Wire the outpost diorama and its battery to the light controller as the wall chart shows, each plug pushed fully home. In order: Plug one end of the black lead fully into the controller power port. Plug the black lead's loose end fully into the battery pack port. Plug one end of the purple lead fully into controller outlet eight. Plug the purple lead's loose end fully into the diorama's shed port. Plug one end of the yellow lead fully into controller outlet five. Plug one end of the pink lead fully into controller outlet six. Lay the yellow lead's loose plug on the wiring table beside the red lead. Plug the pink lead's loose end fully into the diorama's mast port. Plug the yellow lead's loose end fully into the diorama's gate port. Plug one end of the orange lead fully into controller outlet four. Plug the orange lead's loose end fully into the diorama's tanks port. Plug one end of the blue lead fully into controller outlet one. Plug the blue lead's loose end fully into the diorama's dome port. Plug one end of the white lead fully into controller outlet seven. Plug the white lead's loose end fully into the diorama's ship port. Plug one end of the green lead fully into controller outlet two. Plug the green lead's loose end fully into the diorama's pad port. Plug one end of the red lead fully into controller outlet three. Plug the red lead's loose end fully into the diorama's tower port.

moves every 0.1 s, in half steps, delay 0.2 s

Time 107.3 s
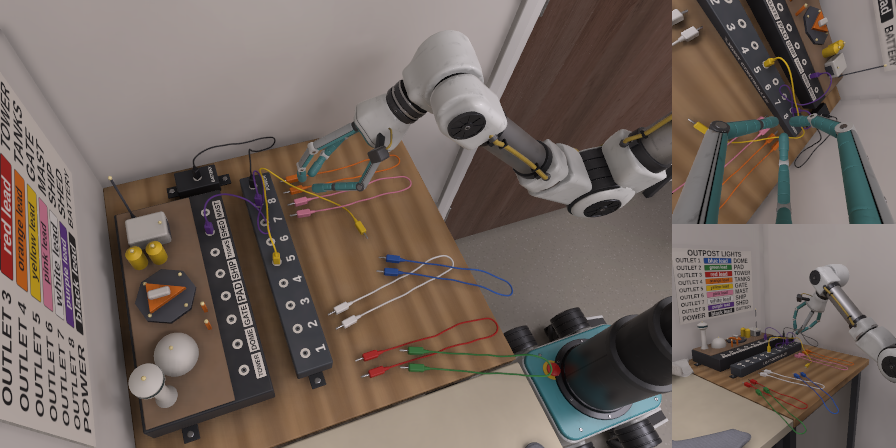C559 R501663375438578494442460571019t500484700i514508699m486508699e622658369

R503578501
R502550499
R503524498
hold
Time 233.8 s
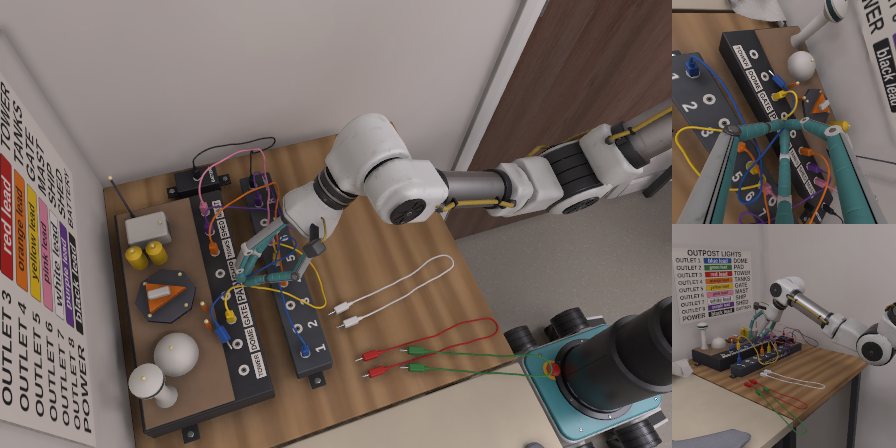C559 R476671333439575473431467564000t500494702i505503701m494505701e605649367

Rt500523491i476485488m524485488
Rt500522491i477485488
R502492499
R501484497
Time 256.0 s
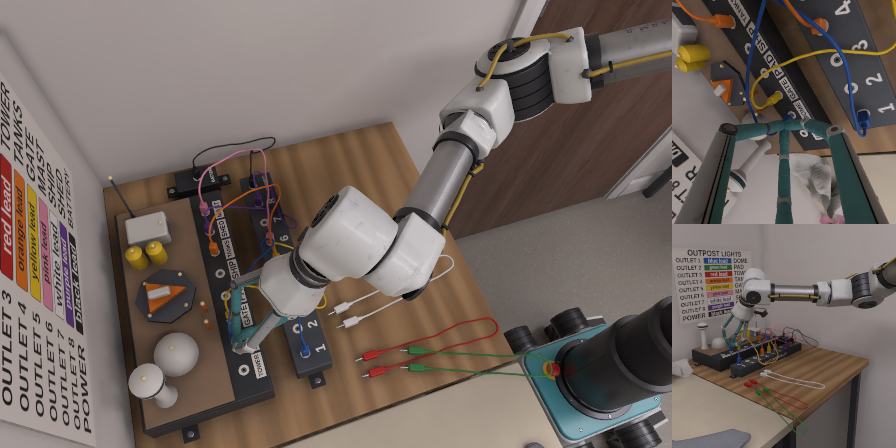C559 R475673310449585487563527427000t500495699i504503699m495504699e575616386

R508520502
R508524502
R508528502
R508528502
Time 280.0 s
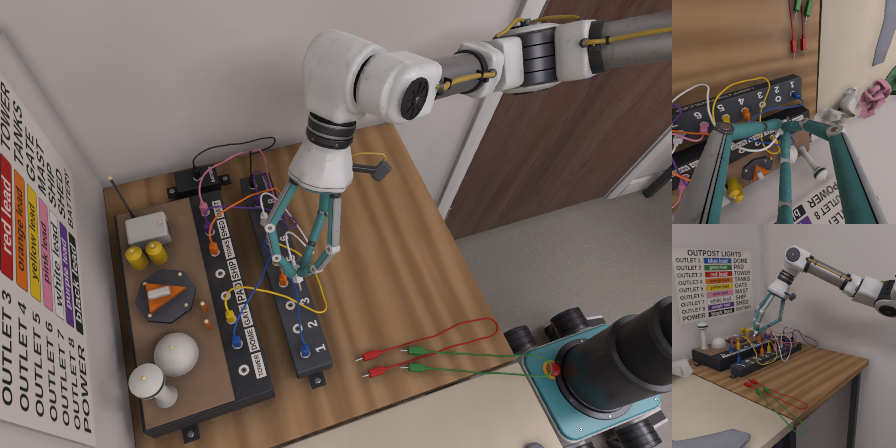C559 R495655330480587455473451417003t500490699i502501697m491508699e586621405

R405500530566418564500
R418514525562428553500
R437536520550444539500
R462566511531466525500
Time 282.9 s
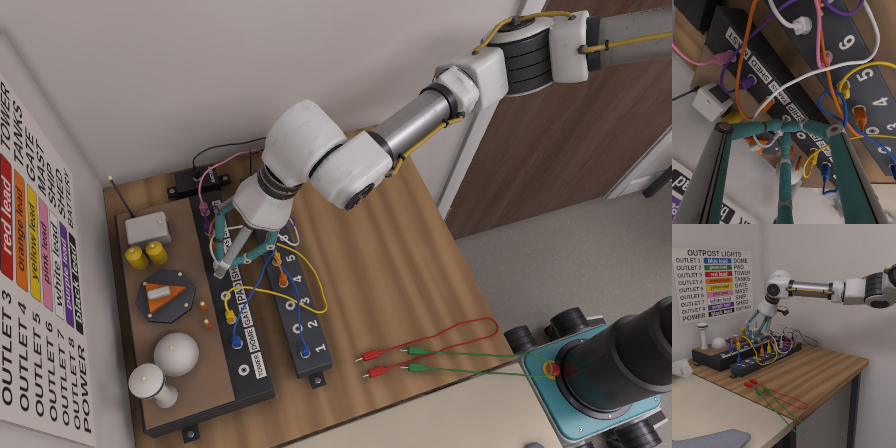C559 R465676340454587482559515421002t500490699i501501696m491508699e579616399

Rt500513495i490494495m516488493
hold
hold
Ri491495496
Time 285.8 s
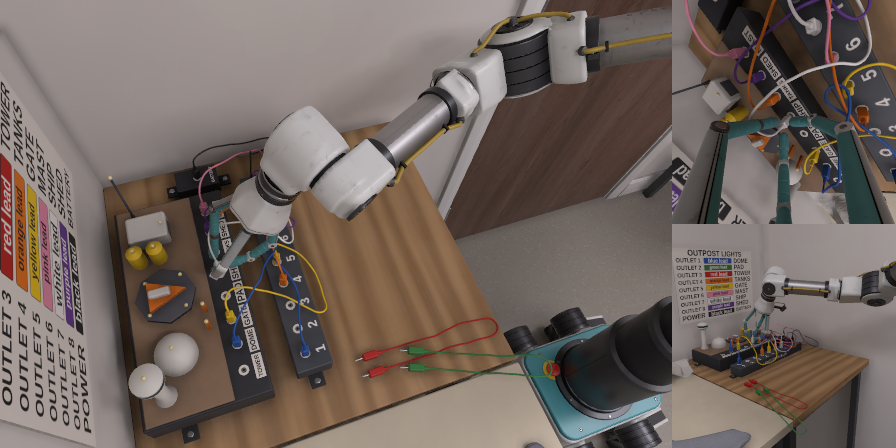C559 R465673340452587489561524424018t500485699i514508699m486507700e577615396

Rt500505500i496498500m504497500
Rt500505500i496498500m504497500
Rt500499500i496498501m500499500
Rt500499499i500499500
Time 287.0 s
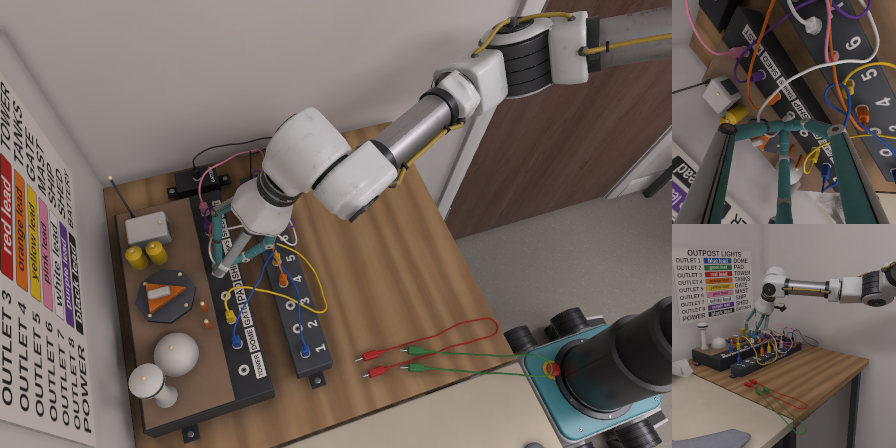C559 R465673340452587489561525424000t500494699i503503698m493504699e578615396

R508526502
R508528502
R508530502
R507524500
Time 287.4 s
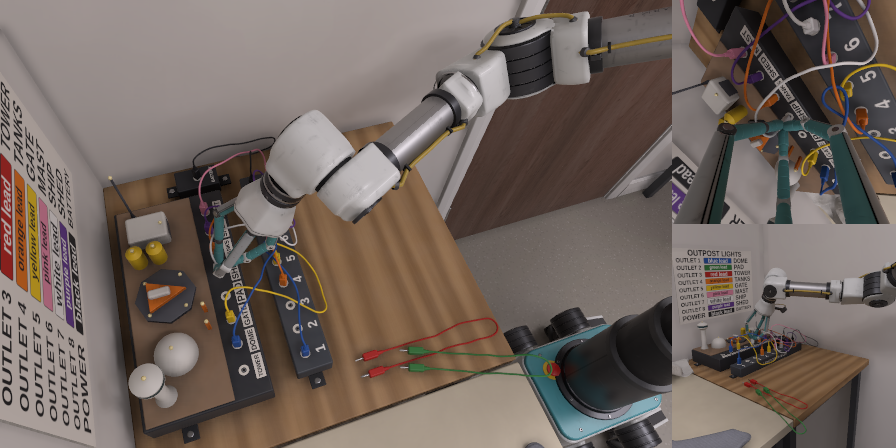C559 R465674340451586489560525424000t500493699i503502698m492503699e578616397

hold
hold
R504512499t500507498i497498499m510496497
R503500501t500501499i501500500m504499498
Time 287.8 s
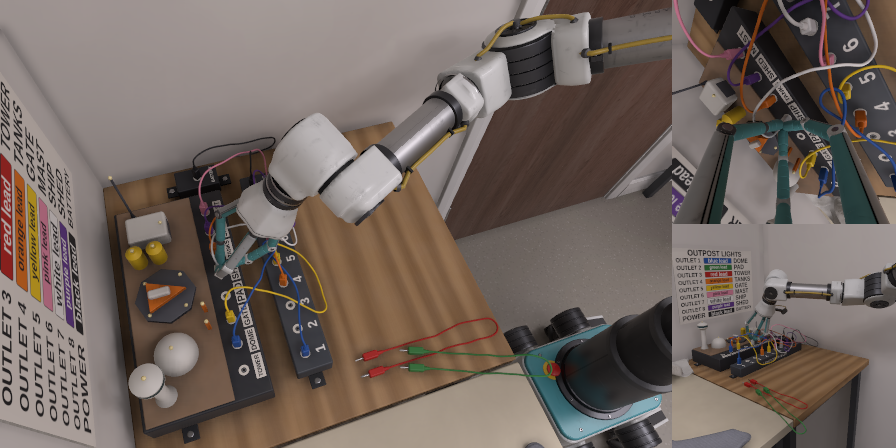C559 R466675340450586489560525424000t500493699i503502698m492503699e579617397

R507488500t500494500i508504501m497503500
R517472503t500491501i510506502m494505501
R531446506t500491501m492506501
R540428507t500496501i505503501m495503501
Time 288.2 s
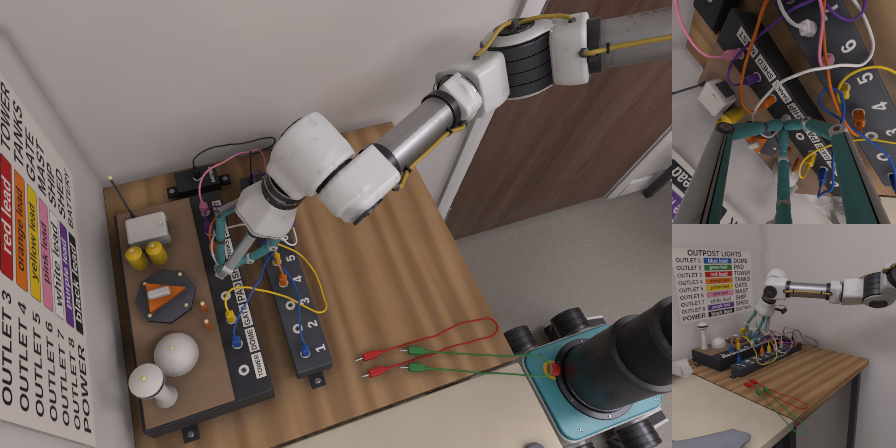C559 R466675340452587490561525425006t500490699i507504698m492504699e579616397

R544426504499502498500t500499500
R540434502494506499500i501500500
R539458493486518500500m501500500
R543480486474532501500
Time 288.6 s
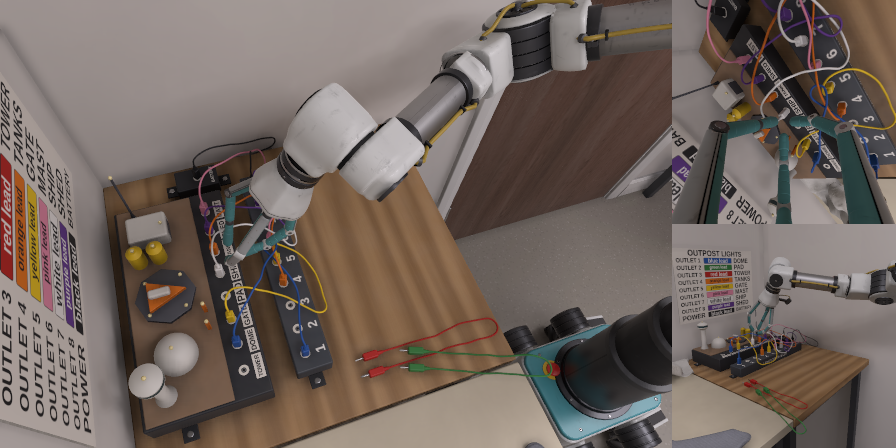C559 R472663341452587490560524424020t500483700i514508700m485508700e580614403

R555494475458552502500
R569498466444570499500
R582500460431584498500
R590500455425590495500
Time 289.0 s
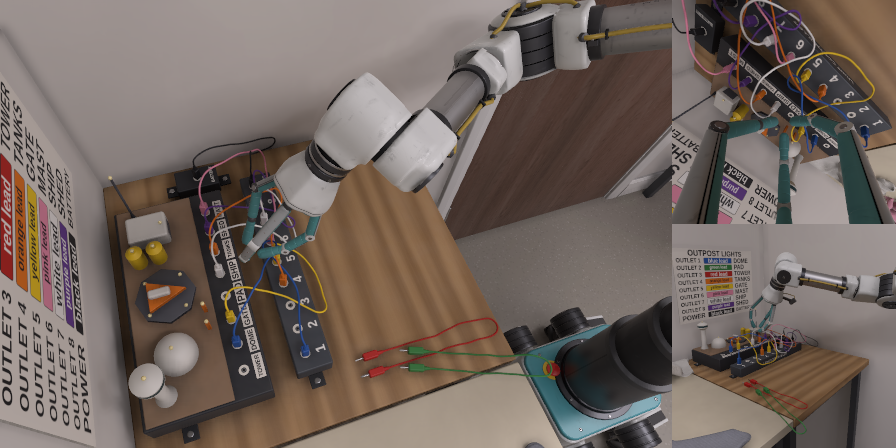C559 R479659339449585486545512412020t500484699i514508700m486508700e584617408

R593500452420594491500
R595500451417594488500e592608454
R593500452421594485500e597608429
R592500451423594482500
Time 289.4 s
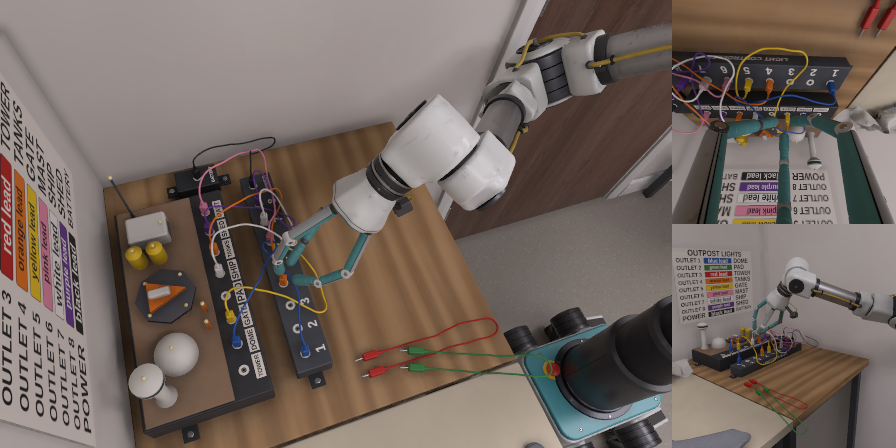C559 R496659330441577477486463408020t500484699i514508700m486508700e597632407

R592498451426594479500
R593500448429594480500
R593498448432596481500
R593498448436596480500
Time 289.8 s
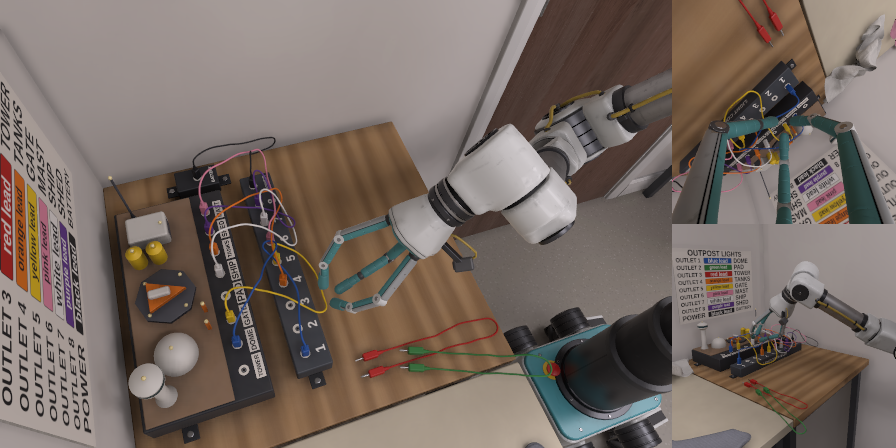C559 R512659321436573477439433458020t500484699i514508700m486508700e614651392

R593498445439598481500
R592498444442600481500
R590496445447600485500e598496341
R586498445452598489500e582486374
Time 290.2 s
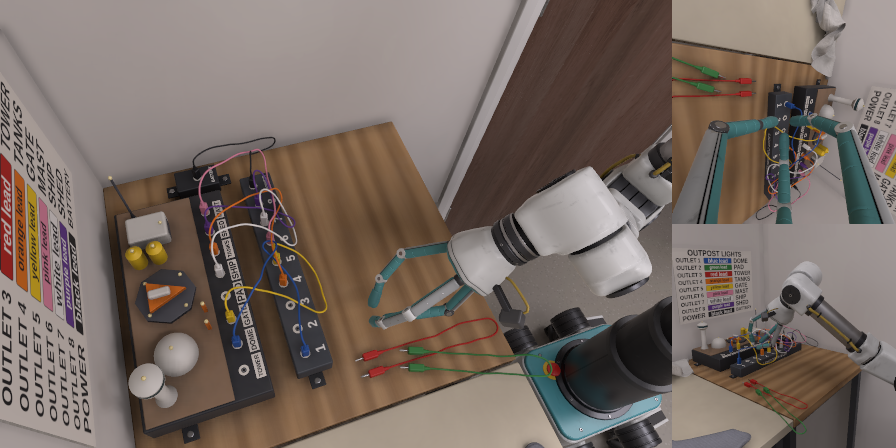C559 R528659313434574486426439528020t500484699i514508700m486508700e633662364

R578514451460588493500e553490436
R564536460466576496500e527500489
R547568473476556499500e519508528
R529592483484536501500e529512536
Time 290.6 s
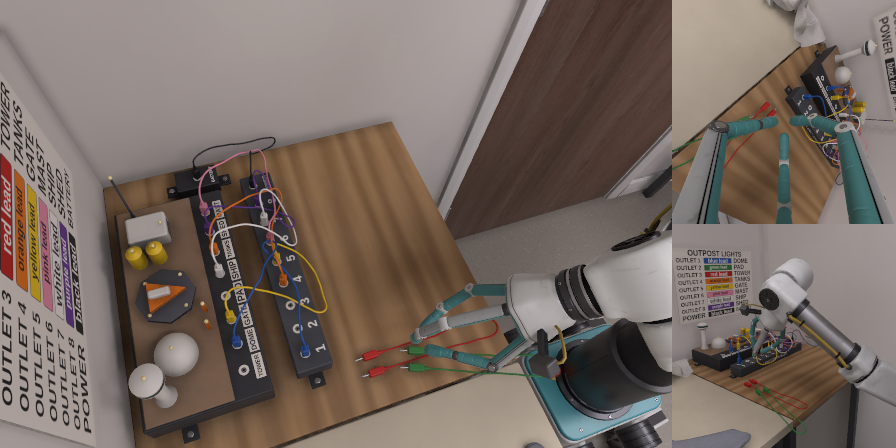C559 R542660305436577500450458576020t500484699i514508700m486508700e649660341

R518602491493518500500e536510536
R510600493497508499500e532508534
R505578497
R503554498
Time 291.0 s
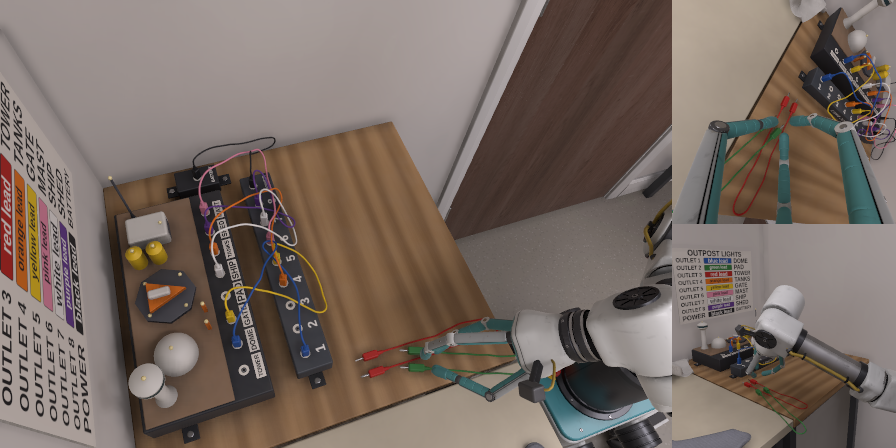C559 R548677302437577510474468591020t500484699i514508700m486508700e654662346

R502526499
hold
hold
hold
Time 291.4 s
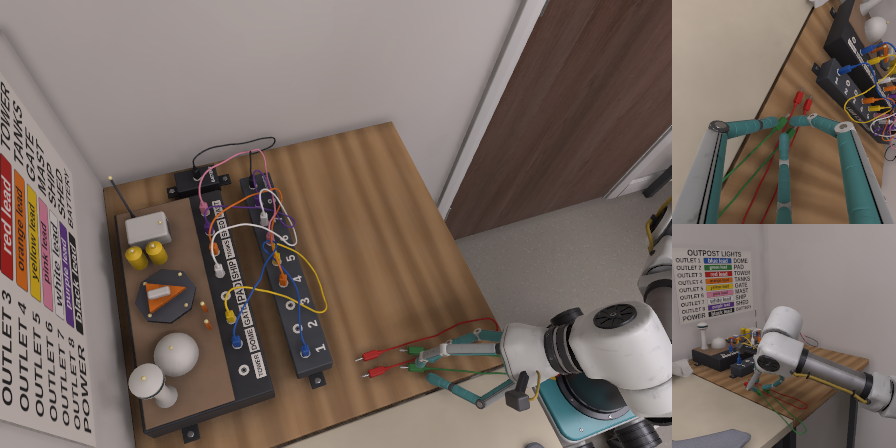C559 R548687302438577510474468591020t500484699i514508700m486508700e657663349

R505508504497500499500
R504520507
R503526508
R499524503
R493516500
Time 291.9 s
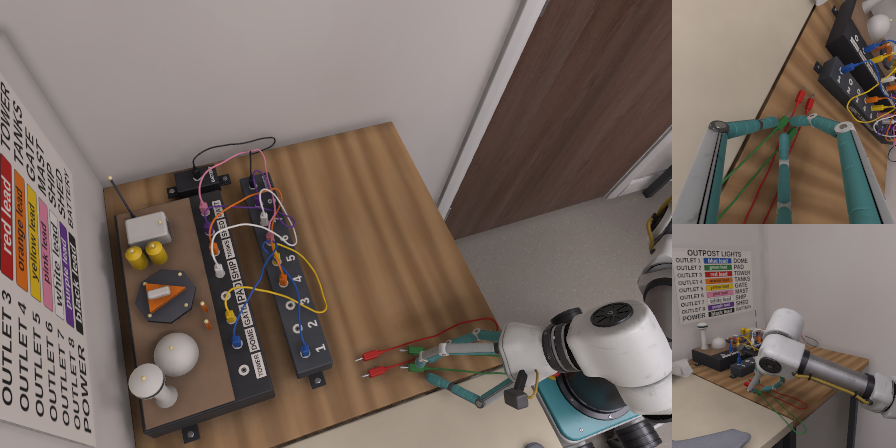C559 R549688302438578509474469592020t500484699i514508700m486508700e658663350

R490508499
R487502499
R488502501
Rm499500500
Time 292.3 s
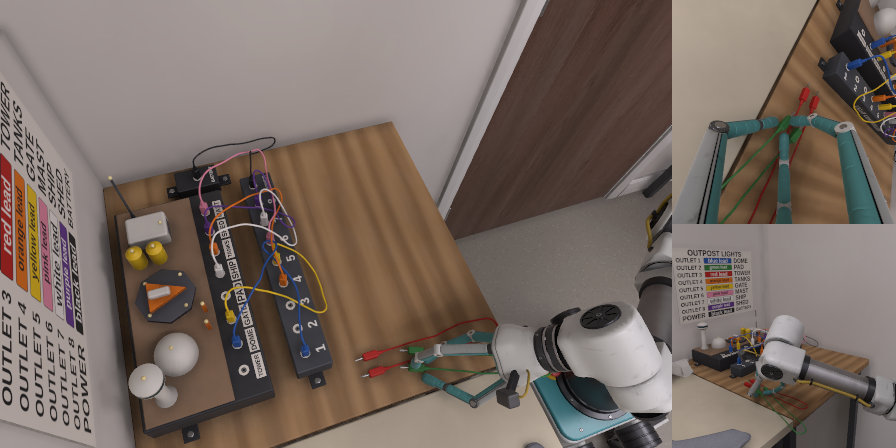C559 R547692303438578509474469592020t500484699i514508700m486508700e658663351

R496500501
hold
Rt500503501i495497500m504497500
hold
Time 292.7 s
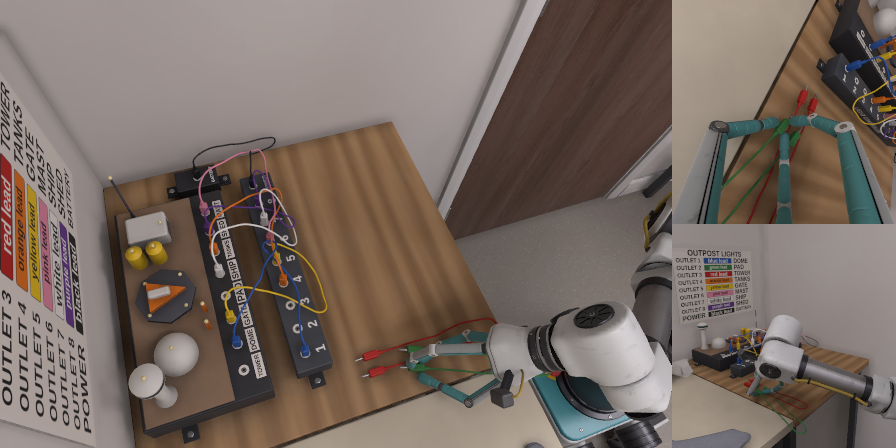C559 R546692303438578509474469592019t500485699i514508700m487508699e657663351

Rt500504500
Rt500499500i495497500m500499500
Rt500499500i495498500
Ri495497500
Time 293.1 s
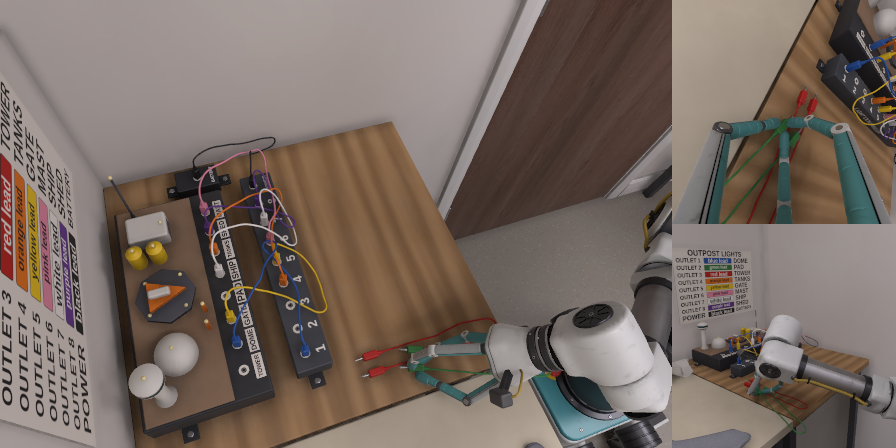C559 R545692303438578509474469592011t500487700i510505700m489507700e657663351

Rt500504499i495498498m505497498
Rt500508497i491495495m510494496
R502496499m510494496
R503488498t500507498i491495496
R503476498t500508498i492495497m510492496
R503462498t500505499i498499500m507493497e489500495
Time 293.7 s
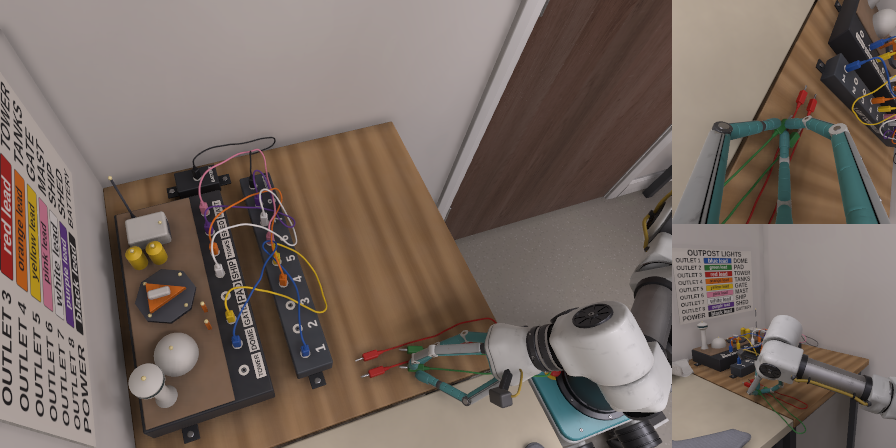C559 R545692303438578509474469592008t500488699i507504699m490507699e657663351

R502456499i501501501
R502460499m506492497
R502472499t500506498
hold
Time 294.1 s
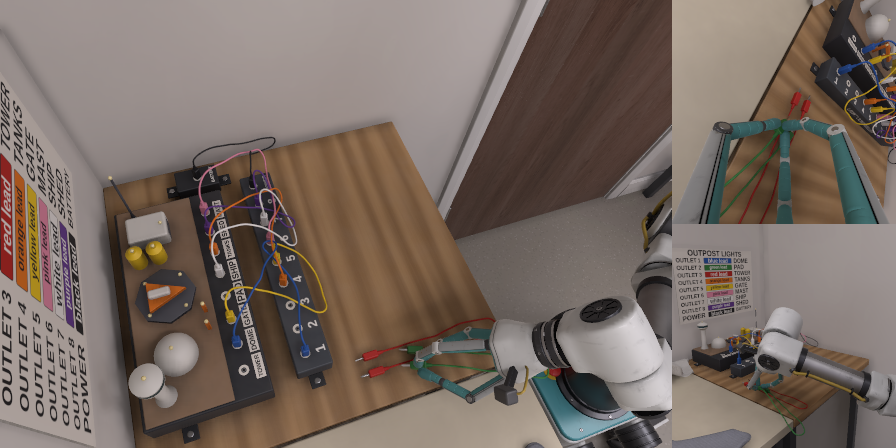C559 R545688303438578509474469592005t500489699i503501697m491507699e655663350

hold
R503496501
Rm506491497
hold
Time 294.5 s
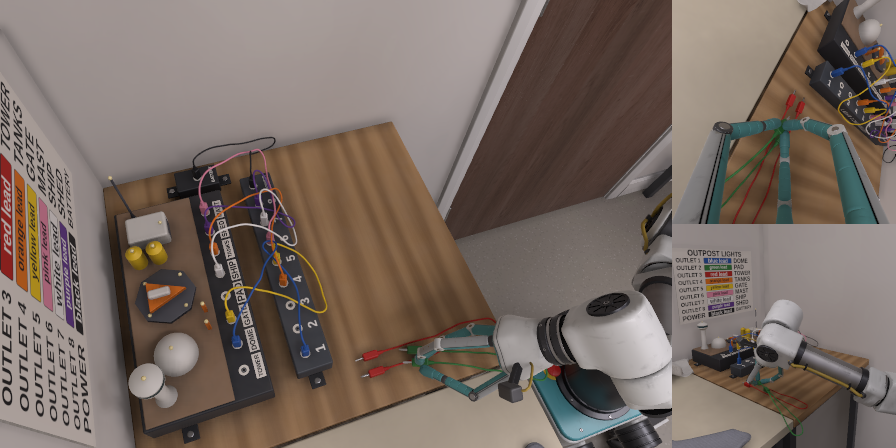C559 R545683303438578509474469592005t500489699i504502698m491507699e655663349

R502488499t500509497i497499499m509488495
R502470499t500510496i496498499m511487494
R499438503502494499500
R496406512505488497500e460494483
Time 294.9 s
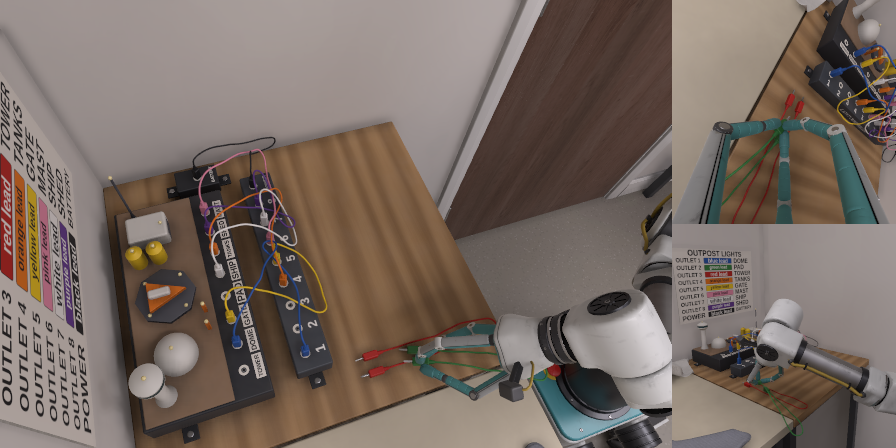C559 R545683303438578509474469592005t500489699i504502698m490506699e655663349

R487390528509474496500e438494498
R474394548516458494500i498499500e420496520
R463420568522438493500t500512496i496498499m513485493e412498559
R452454583529420493500t500513495i495497498m515484492e411498600
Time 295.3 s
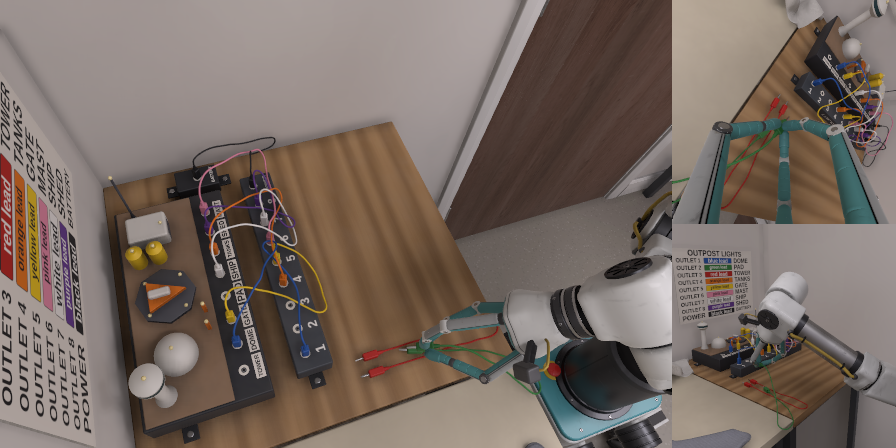C559 R544667306438579505464466587004t500489699i503502698m490506699e649662346

R445480587534406497500t499514495i493496497m516483491e418494636
R441492585535396503500e425484658
R442494575537394509500t499513495m515484491e432472668
R442494565539394512500t499513495i495497498e438456666
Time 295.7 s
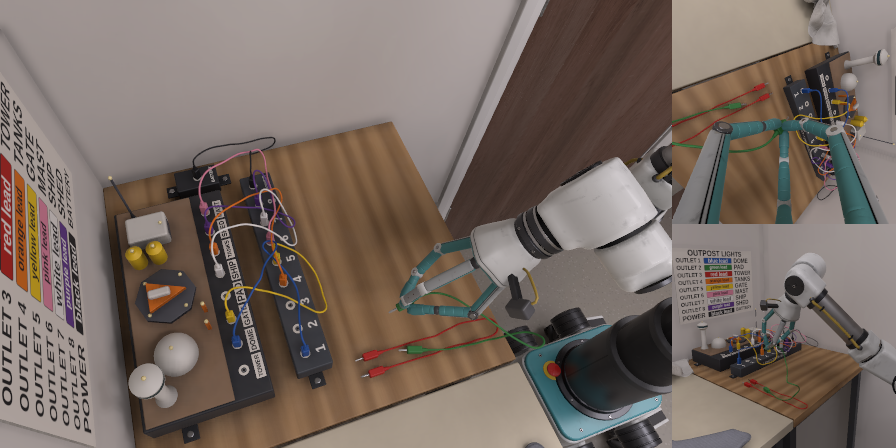C559 R535659320443581489427455552004t500489699i502501698m490506699e633661362

R443496552541396518500e444444657
R443496540543396524500e449434644
R446498527546398529500
R446496517549400534500t499514495i496498498m515483491
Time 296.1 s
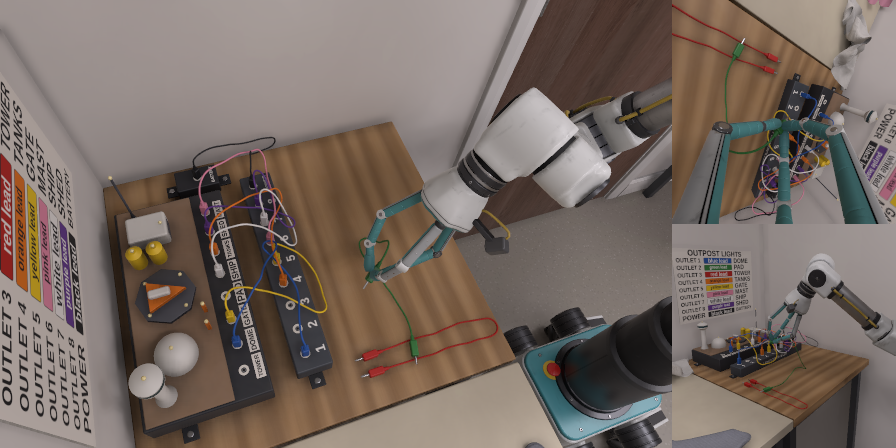C559 R524659330448581474419443485004t500489698i502501698m491506699e621655391

R446496505553402537500
R447498492557402539500
R448498479562404538500
R448498469565406541500t499514495i497498499
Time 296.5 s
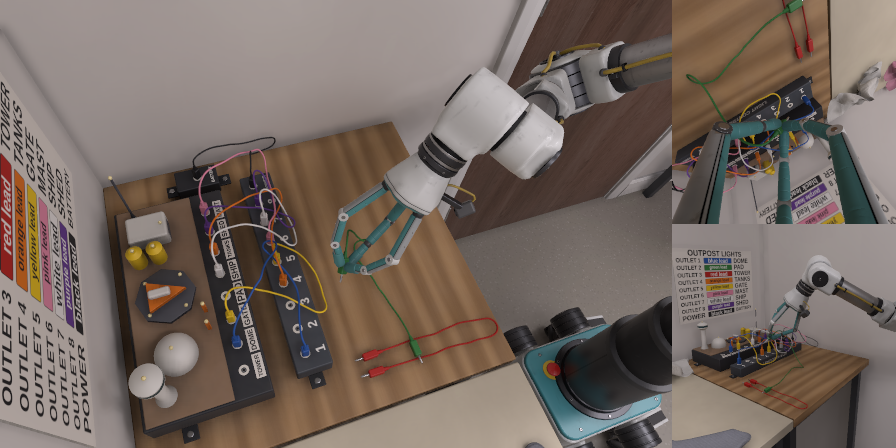C559 R514659333450580468460445427004t500489699i503501698m491506699e612641411

R449496459567408539500e432446492
R451496448569410538500
R456496445567418535500
R463496445560430529500
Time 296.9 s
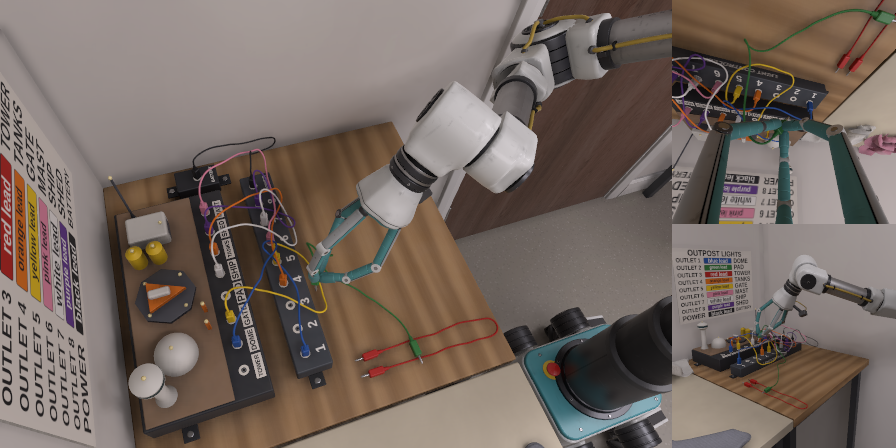C559 R505659328449581470514474405004t500489699i503501698m491506699e599629415

R473506453546446522500
R482522466532462515500
R491546479518478509500t499509497i499499500m510488495
R498570489509490503500t499509497
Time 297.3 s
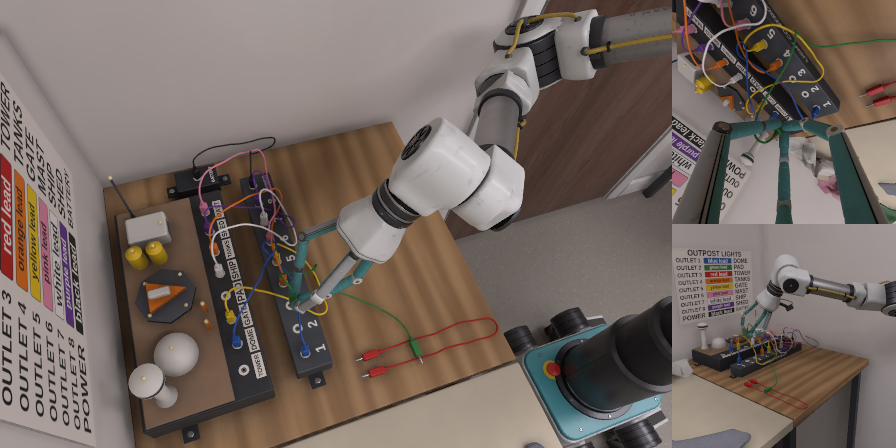C559 R497660319446581478559518421004t500489699i503501698m491506699e588623408

R502578496t499509497
R503568498t499511496m512487493
R506546501
R511524502t500509497i492496496m512493495
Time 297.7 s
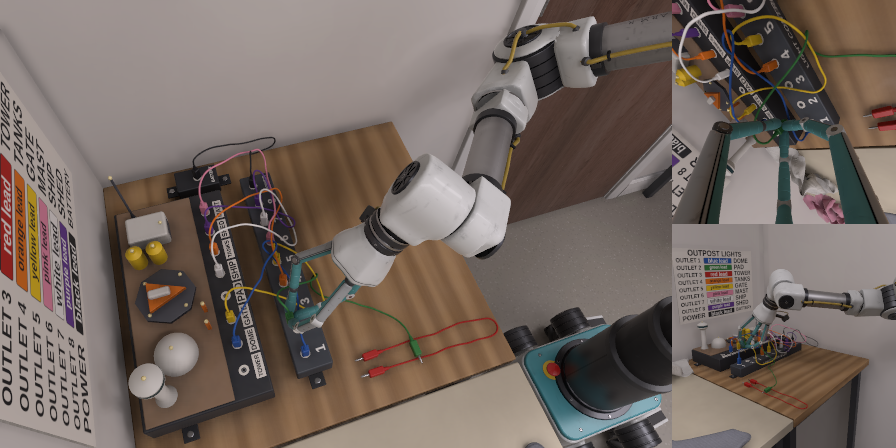C559 R496672317446581479564524427004t500489699i503502698m490506699e589625405

R514506503
R517500503
R514498503
R510498501
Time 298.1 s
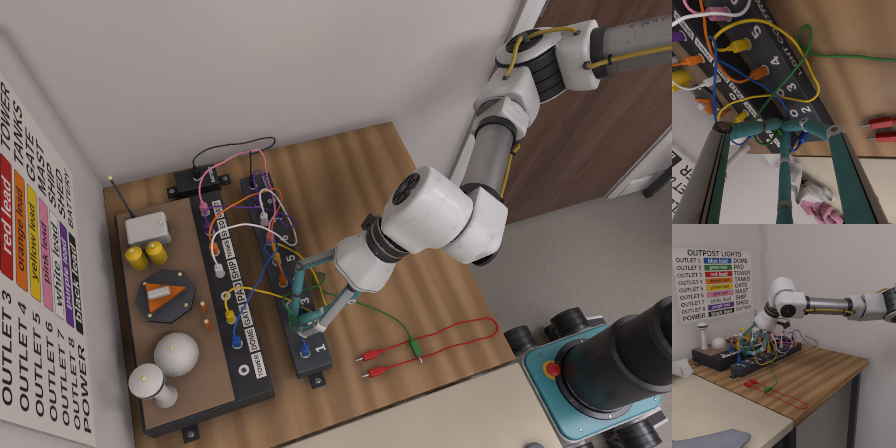C559 R497677318445581479564524427004t500489699i502501697m491507699e591627406

hold
hold
hold
R502498499501500494500
R500500500502500492500
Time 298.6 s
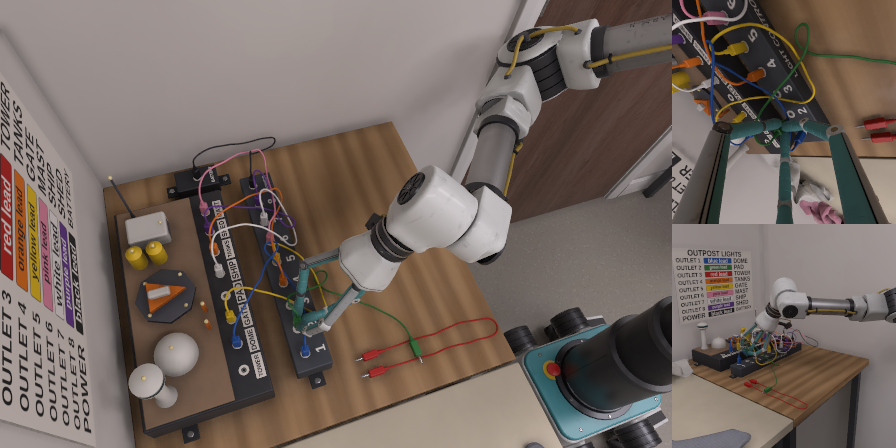C559 R498677318445581479564524427004t500489699i502501697m491507699e591627406

R499502498502502492500
R502504499
R503504498
R503504498
